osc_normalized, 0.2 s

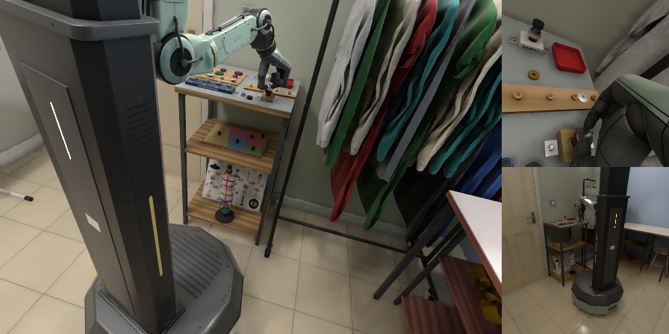R 514 -29 859, 0 0 -100, 95 -31 0, 9, tips 23 36 129, 24 74 131, 8 53 81, -13 50 72. Base. Camera -347 -454 1209, 71 37 -60, 54 -83 13

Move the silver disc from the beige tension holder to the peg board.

[0.000, 0.000, 0.050, 0.000, 0.000, 0.000, 1.00, 0.000, 0.000, 0.000, 0.000, 0.000, 0.000, 0.000, 0.000, 0.000, 0.000, 0.000, 0.000, 0.000, 0.000, 0.000]
